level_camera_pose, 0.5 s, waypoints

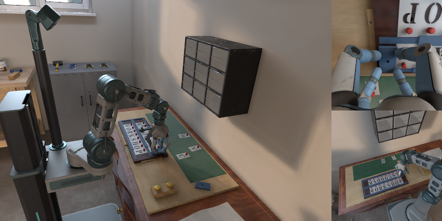R -10 710 1002, 0 100 0, 40 0 92, 45, tips 0 -29 155, 36 0 156, 0 34 158, -30 0 159. Base. Camera 775, 2 43 90, 100 -4 0
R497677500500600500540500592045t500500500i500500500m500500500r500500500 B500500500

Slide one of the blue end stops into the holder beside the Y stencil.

R498680499509599507537490592029t500517492i471500487m500463481r538500478
